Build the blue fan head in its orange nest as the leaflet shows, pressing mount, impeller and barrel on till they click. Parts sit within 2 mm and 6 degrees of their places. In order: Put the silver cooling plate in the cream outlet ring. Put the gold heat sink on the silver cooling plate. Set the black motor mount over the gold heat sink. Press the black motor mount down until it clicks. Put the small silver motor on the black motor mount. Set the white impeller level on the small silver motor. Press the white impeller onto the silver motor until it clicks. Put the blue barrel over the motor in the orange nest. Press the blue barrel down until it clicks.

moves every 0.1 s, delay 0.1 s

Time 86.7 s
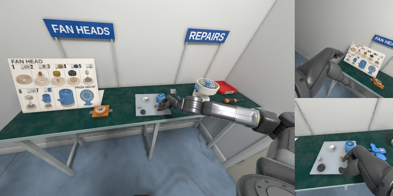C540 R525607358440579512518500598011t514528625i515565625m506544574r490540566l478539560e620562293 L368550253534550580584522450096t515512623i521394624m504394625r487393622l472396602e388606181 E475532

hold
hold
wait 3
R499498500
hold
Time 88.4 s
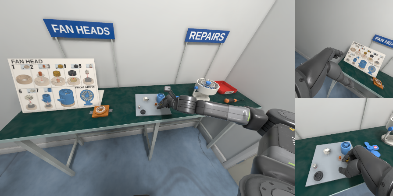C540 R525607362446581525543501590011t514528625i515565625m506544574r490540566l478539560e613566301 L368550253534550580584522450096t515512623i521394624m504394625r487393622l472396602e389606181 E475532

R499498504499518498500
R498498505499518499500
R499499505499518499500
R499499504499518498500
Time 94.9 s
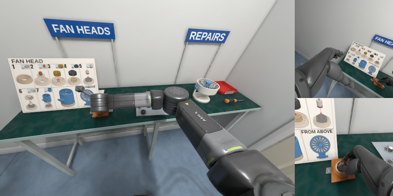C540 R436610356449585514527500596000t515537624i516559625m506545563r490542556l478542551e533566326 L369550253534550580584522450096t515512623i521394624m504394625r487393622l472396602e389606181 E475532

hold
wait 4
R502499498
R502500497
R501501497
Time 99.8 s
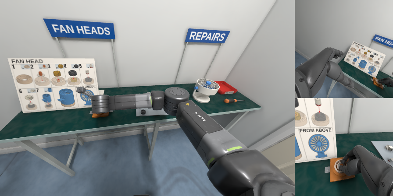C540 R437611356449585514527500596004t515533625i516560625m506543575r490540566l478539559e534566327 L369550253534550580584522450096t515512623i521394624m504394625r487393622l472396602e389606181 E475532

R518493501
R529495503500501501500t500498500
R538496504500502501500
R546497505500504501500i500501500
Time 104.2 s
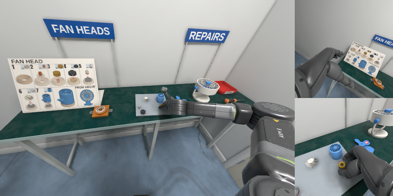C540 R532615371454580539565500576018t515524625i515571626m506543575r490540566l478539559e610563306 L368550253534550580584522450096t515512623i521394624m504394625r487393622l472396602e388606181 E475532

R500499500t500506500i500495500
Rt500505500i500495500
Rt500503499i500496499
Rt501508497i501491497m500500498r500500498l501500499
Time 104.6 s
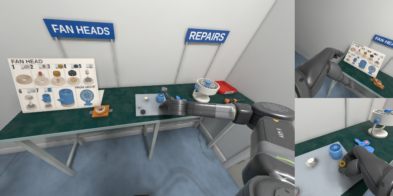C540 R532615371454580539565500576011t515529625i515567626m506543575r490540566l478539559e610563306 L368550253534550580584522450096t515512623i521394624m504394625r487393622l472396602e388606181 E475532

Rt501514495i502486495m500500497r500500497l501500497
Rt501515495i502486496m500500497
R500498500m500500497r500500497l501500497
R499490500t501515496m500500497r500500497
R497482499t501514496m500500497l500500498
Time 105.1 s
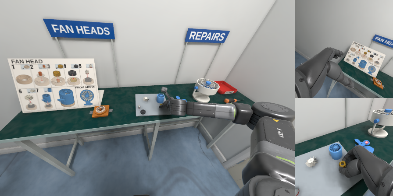C540 R532615371454580539565500576010t515530624i515566625m506544571r490540562l479539556e610562306 L368550253534550580584522450096t515512623i521394624m504394625r487393622l472396602e388606181 E475532

R485478497500499500500m500500497r500500497l500500498
R471481495500498500500
R456487494500495500500m500500497r500501497l500501498
R449494493500492500500
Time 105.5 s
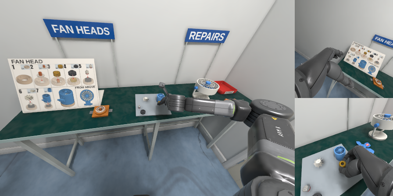C540 R526607370453580538564500577010t515530624i515566625m507544568r490540559l479540554e606562309 L368550253534550580584522450096t515512623i521394624m504394625r487393622l472396602e388606181 E475532

R446497493500490500500i502486496m500500497l500501498
R446498492500489500500r499501499e465501522
R446497492500488500500
R446497492500487500500m500501498r500501499l500501499
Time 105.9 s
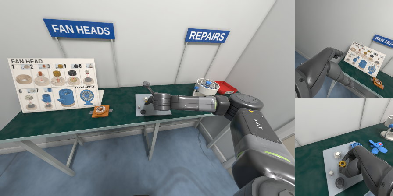C540 R504606367449580532553500585010t515530624i515566625m507544564r490541557l478541552e593563319 L368550253534550580584522450096t515512623i521394624m504394625r487393622l472396602e389606181 E475532

R446498492500486501500
R446498492501486501500
R446498492501486500500r500501499
R446497492500487500500
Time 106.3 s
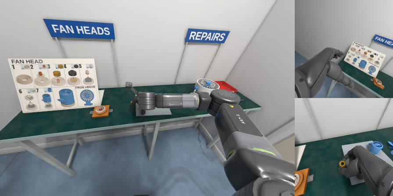C540 R481605363444580521536500593010t515530624i515566625m507545562r490542556l478542551e577564325 L368550253534550580584522450096t515512623i521394624m504394625r487393622l472396602e389606181 E475532

R446496492500488501500e460497509
R447497492500489501500
R447498492500490500500
R449498492500492500500
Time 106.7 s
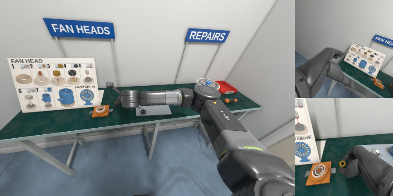C540 R458604360441580511519500598010t515530624i515566625m507545562r490543556l478542551e561563329 L369550253534550580584522450096t515512623i521394624m504394625r487393622l472396602e389605181 E475532

R456500493500494501500
R464503494
R478508496
R490510498501500500500
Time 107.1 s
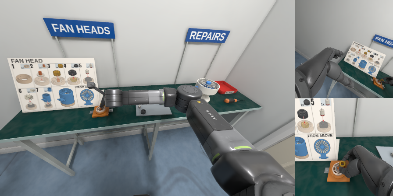C540 R439605357440580505510501600010t515530624i515566625m507545562r490543556l478542551e544564329 L369550253534550580584522450096t515512623i521394624m504394625r487393622l472396602e389605181 E475532

R499507499
R501502499
hold
hold
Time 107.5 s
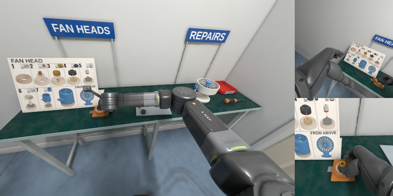C540 R436608356440580506510500600010t515530624i515566625m507545562r490543556l478542551e541566328 L369549253534550580584522450096t515512623i521394624m504394625r487393622l472396602e389605181 E475532

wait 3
R502498499
hold
R502498500
hold
hold
R502499498
R502500497
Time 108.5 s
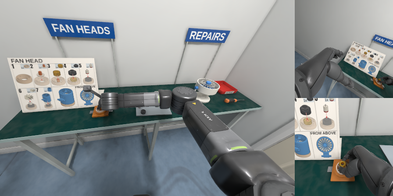C540 R436608356440580506510500600010t515530624i515566625m507545562r490543556l478542551e542566328 L369550253534550580584522450096t515512623i521394624m504394625r487393622l472396602e389605181 E475532

R501502497
R501504499
R501505499
R501505500
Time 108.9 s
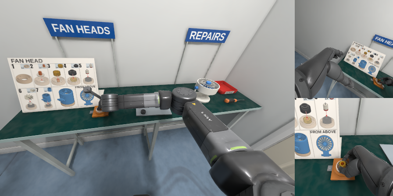C540 R436610355440580506510500600010t515530624i515566625m507545562r490543556l478542551e542567328 L369550253534550580584522450096t515512623i521394624m504394625r487393622l472396602e389605181 E475532

R501504499
R501503499
hold
hold
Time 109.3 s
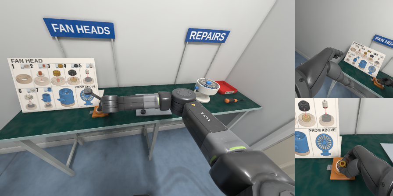C540 R436611355440580506510500600010t515530624i515566625m507545562r490543556l478542551e541568328 L369550253534550580584522450096t515512623i521394624m504394625r487393622l472396602e389605181 E475532

Rt501509497i502490497
R501499500t500503499i500497499
Rt500499500i500501500
R501498500t500498500i500501500
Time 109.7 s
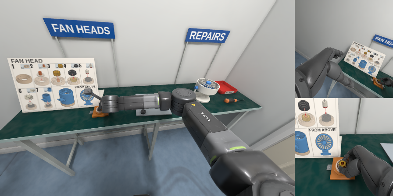C540 R436611355440580506510500600011t516530624i515567625m507545562r490543556l478542551e541568328 L369550253534550580584522450096t515512623i521394624m504394625r487393622l472396602e389605181 E475532

R501496499t500498500i500502500
R501493499t499497500i500503500
R501490500t499497500i500503500
R501489500t500496500i500502500m500500502r500499502l500499501
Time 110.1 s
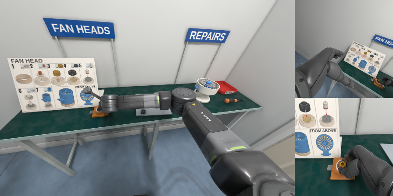C540 R436609355440580506510500600015t515527624i515570625m507545562r490543556l478542551e542567328 L369550253534550580584522450096t515512623i521394624m504394625r487393622l472396602e389605181 E475532

Ri499500500m500499506r500497503
Ri500499500m500499508r500498506l501498505
Rm500499507r500499504l501499504
Rm500500502
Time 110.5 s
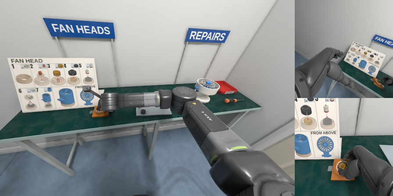C540 R436608355440580506510500600018t515524624i515570625m507543569r490540560l478540554e542566328 L369550253534550580584522450096t515512623i521394624m504394625r487393622l472396602e389605181 E475532

R503498500t500496500i500503500m500500502r500501504l501499503
R511498500t500493500i500507500m500500502r500500504
R520498500l500499503
R532499501500499500500m500500502r500500502
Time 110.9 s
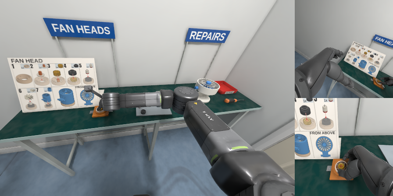C540 R439608355440580506510500600024t515519624i515574625m507543572r490540565l479539558e543566328 L369550253534550580584522450096t515512623i521394624m504394625r487393622l472396602e389605181 E475532

R541499501500498500500
R549499501500497501500l500501501
R554498501500496501500
R556498501499495501500
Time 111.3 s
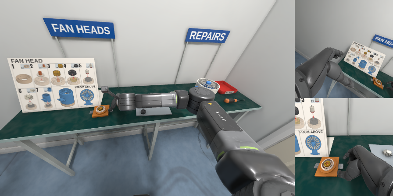C540 R459608356439579504506499600028t515517624i515577625m507543574r490541566l479539559e566566328 L369549253534550580584522450096t515512623i521394624m504394625r487393622l472396602e389605181 E475532

R557498501499494501500e560492485
R557499502500494500500e559491480
R557498502500494500500e557491476
R556499501500494501500e553492472
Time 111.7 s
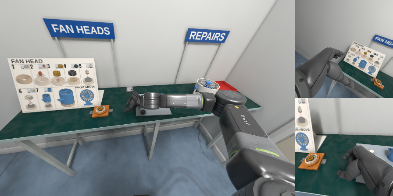C540 R479608357439579500499500600028t515517624i515577625m507543574r490541566l479539560e584564323 L368550253534550580584522450096t515512623i521394624m504394625r487393622l472396602e389606181 E475532

R555499501500495501500
R548498501
R540499501499498500500
R529500501
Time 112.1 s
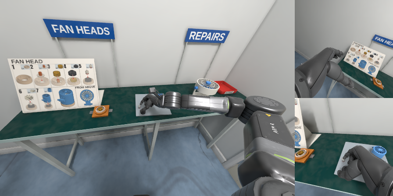C540 R499607357438578496493500600028t515517624i515577625m507543574r490541566l479539560e604561311 L368550253534550580584522450096t515512623i521394624m504394625r487393622l472396602e388606181 E475532

R521499501
R511499500
hold
hold
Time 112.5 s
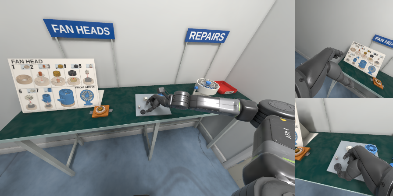C540 R507607357438578495492500600028t515517624i515577625m507543574r490541566l479539560e611559305 L368550253534550580584522450096t515512623i521394624m504394625r487393622l472396602e388606181 E475532

hold
hold
R500500500
hold
R499500500
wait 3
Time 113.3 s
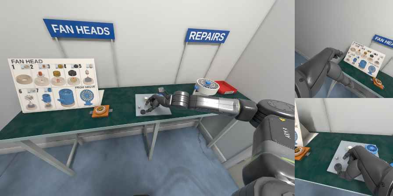C540 R506607357438579495492500600028t515517624i515577625m507543574r490541566l479539560e611560305 L368550253534550580584522450096t515512623i521394624m504394625r487393622l472396602e389606181 E475532

R496504500
R490510499
R487515499
R487516499
R493514500
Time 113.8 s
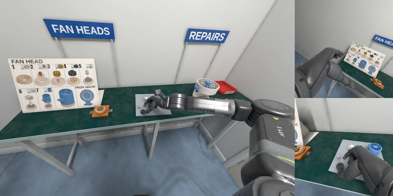C540 R503611357438579495492500600028t515517624i515577625m507543574r490541566l479539560e608561308 L368550253534550580584522450096t515512623i521394624m504394625r487393622l472396602e388606181 E475532

R497511500
hold
R500501499
R501500499
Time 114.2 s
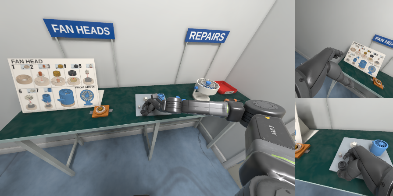C540 R501616357438579495492500600028t515517624i515577625m507543574r490541566l479539560e606564309 L368550253534550580584522450096t515512623i521394624m504394625r487393622l472396602e389606181 E475532

hold
Ri499499500
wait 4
R501501499t500504500i500495500
hold
R501501499500500500500t500504501i500495500
Rt500503501i500494500
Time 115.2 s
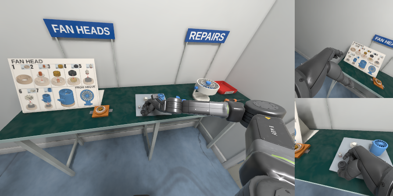C540 R501616357438578495492500600024t515520624i515576626m507543574r490541566l479539560e606564309 L368550253534550580584522450096t515512623i521394624m504394625r487393622l472396602e389606181 E475532

Rt500503500
Rt500501500i500494500
Rt500500499i500493499
Ri500492499
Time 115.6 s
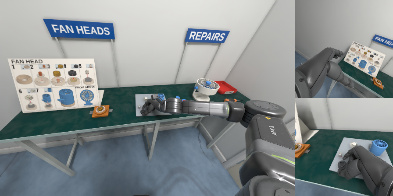C540 R501616357438578496492500600022t516521625i515573626m507543574r490541566l479539560e606564309 L368550253534550580584522450096t515512623i521394624m504394625r487393622l472396602e389606181 E475532

Ri500492499
Rt499500500
Rt500499501i500495500
Ri500494500
hold
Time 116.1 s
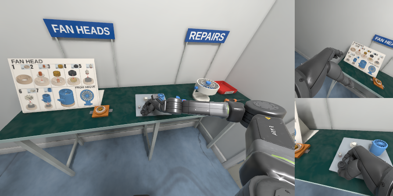C540 R501616357438578496492500600021t515520625i515568626m507543574r490541566l479539560e606564309 L368550253534550580584522450096t515512623i521394624m504394625r487393622l472396602e389606181 E475532

Ri500492499
Ri500491499
Rt500504499i500495499
Rt500511498i501491497r500500499l500500499
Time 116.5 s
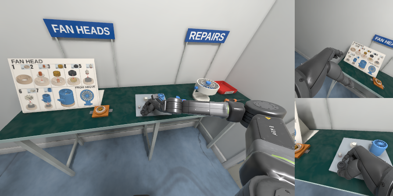C540 R501616357438578496492500600020t515519625i515565626m507543574r490541566l479539560e606564309 L368550253534550580584522450096t515512623i521394624m504394625r487393622l472396602e389606181 E475532

Rt501516497i502487496m500500497r500500497l500500497
Rt500518496i502483494l501500497
Ri502484495m500500497r500500497
R499496500m500500497r500500497l501501498
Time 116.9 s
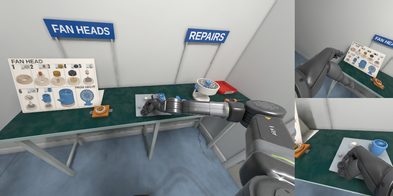C540 R501616357438578495492500600018t516521624i515564626m507543571r491540563l479539557e606564309 L368550253534550580584522450096t515512623i521394624m504394625r487393622l472396602e389606181 E475532

R497488500m500500497l500500498
R487483500t501514497i502486496m500500497r499500497l500500498
R472484500t501509499i502491498m500500497r499500497l500500498e480495517
R458488500t500508499i501492498m500500497l500501498
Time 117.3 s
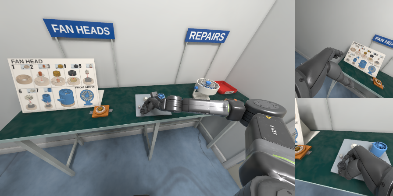C540 R499612357438579495492500600018t515521624i515564626m507544568r490540561l479540555e605563310 L368550253534550580584522450096t515512623i521394624m504394625r487393622l472396602e388606181 E475532

R448491500r500501498
R445494499m500501499l500501499
R444494499t501509499r500502499
R444494499
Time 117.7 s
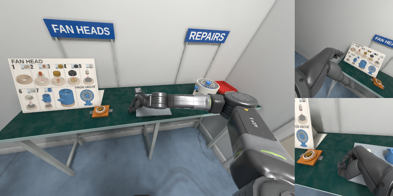C540 R479609357438579495492500600019t515521625i515564626m507544565r490541558l478541553e589563321 L368550253534550580584522450096t515512623i521394624m504394625r487393622l472396602e389606181 E475532

R444494499e445500517
R445494500e446498513
R445494500e445498509
R451497499t501510498i502490497
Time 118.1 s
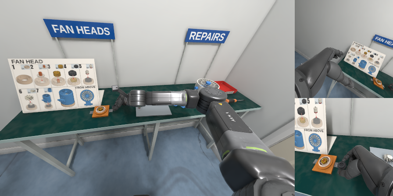C540 R456607357438579495492500600019t515521625i515564626m507545565r490542558l478541552e566564328 L368550253534550580584522450096t515512623i521394624m504394625r487393622l472396602e389606181 E475532

R458499499t501512498i502489497m499500499r500500499l500500499
R470504499t501513497i502488496m500500498
R484509499t500512497i501489497r500501499
R494509500t500509498i501492498
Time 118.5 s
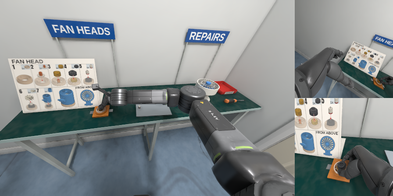C540 R438607356439579495492500600018t515521625i515564626m506545564r490542557l478541552e549565329 L369550253534550580584522450096t515512623i521394624m504394625r487393622l472396602e389606181 E475532

Rm500500501
R501500500r500499501l501500501
hold
hold
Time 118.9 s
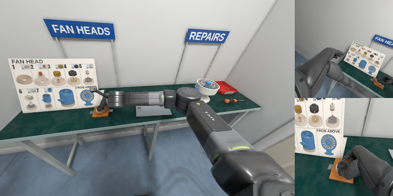C540 R436610357438579495492500600019t515521624i515564626m507544564r490542558l479541552e546567329 L369550253534550580584522450096t515512623i521394624m504394625r487393622l472396602e389606181 E475532

hold
hold
R502498499
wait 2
R501498500
hold
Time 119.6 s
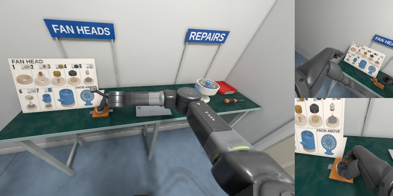C540 R436610356438579495492500600019t515521624i515564626m507544564r490542558l479541552e547567329 L369550253534550580584522450096t515512623i521394624m504394625r487393622l472396602e389606181 E475532

hold
R501499501
R501500502
R501501501
R501502500
R501502500
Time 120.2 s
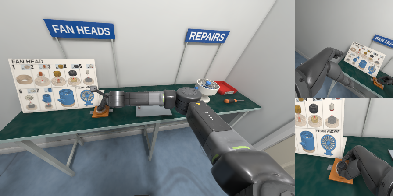C540 R436610357438579495492500600019t515521624i515564626m507544564r490542558l479541552e547567329 L369550253534550580584522450096t515512623i521394624m504394625r487393622l472396602e389606181 E475532

R501502500
hold
hold
R502500499
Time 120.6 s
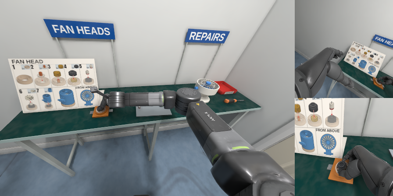C539 R436611357438579495492500600019t516521624i515564626m507544564r490542558l479541552e546567329 L369550253534550580584522450096t515512623i521394624m504394625r487393622l472396602e389606181 E475532

hold
Ri501491498m500500501
Rt500506499i501494499
R501499500t500501500i500499500m500500499
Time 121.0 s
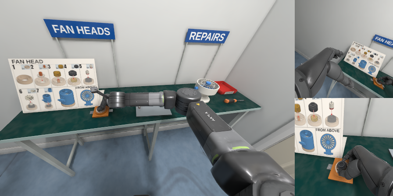C539 R436611357438579495492500600019t516521624i515565626m507544564r490542558l479541552e547567329 L369550253534550580584522450096t515512623i521394624m504394625r487393622l472396602e389606181 E475532

Rt500499500i500501500m500500499
Rt499498500
R501497499t499498500i500501500
R501494499t499497500i500502500
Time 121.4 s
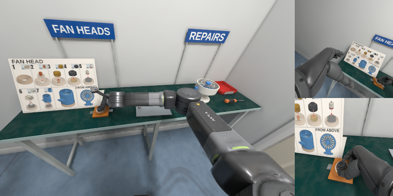C540 R436611357438579495492500600021t516519624i515566626m507544564r490542558l479541552e547567329 L369550253534550580584522450096t515512623i521394624m504394625r487393622l472396602e389606181 E475532

R501491499t500495500i500508500m500500502r500500502l500500502
R501489500t500497500i500508499m500500506r500500503l500500503
R501490500t499500500m499499507r500499504l500499503
R501493500t499503500m499499507r500500504l500500503
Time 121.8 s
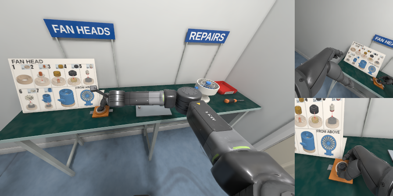C540 R436608357438579495492500600029t516515624i515574626m507544568r490542560l478541555e547565329 L369550253534550580584522450096t515512623i521394624m504394625r487393622l472396602e389606181 E475532

Rr500500502l500500502
Rt500502500m500500503r500500502l500500502
Ri500499500r500500502
Rt500504500i500497500r500499503l501498503
Rt500510500i500491500
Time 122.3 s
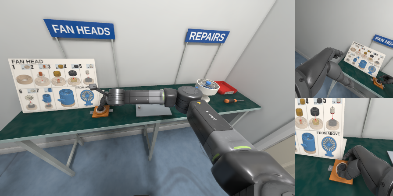C540 R436607357438579495492500600026t515518624i515575625m506543574r490541564l478540558e547565329 L369550253534550580584522450096t515512623i521394624m504394625r487393622l472396602e389606181 E475532

Rt500512500i500489500
Rt500512500i500489500
Rt500503500i500496500
Rt500505499i500495499m500500499r500500499l500501499
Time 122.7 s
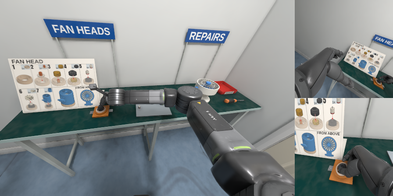C540 R436607357438579495492500600007t515531625i515563625m506543574r490541566l479539560e547565329 L369550253534550580584522450096t515512623i521394624m504394625r487393622l472396602e389606181 E475532

Rt500502500i500497500m500500501r500499500
Rt500502500i500498500m500500501
Rt501506498i501494498m500500499r500500499l500500499
Rt500502500i500498500m500501500r500501500l500500501
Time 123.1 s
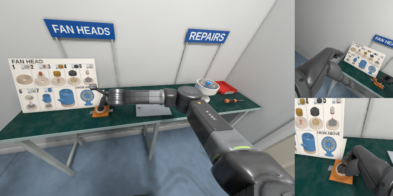C540 R436607357438579495492500600003t515534624i516560625m506543574r490540566l479540559e547565329 L369550253534550580584522450096t515512623i521394624m504394625r487393622l472396602e389606181 E475532

Rt500503499i500497499m500500499l500499500
Rt500506498i501494498m500500498r500500498l500500498
Rt500499501i500500501m500500501r500500501l501500500
Rt500501500i500500501m500500501r499500500
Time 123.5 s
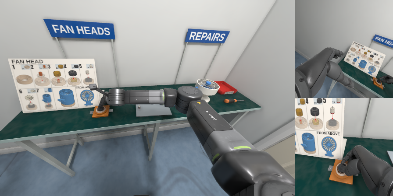C540 R436607357438579495492500600000t516539623i517554623m506543573r490540564l478539558e547565329 L369550253534550580584522450096t515512623i521394624m504394625r487393622l472396602e389606181 E475532

Rt501505499i501496499m500500498r500500498l500500499
Rt500498501i500502501m500500501r500500501l500500501
R501499499m500500501
R502502497i499504501r500500502
R502505496
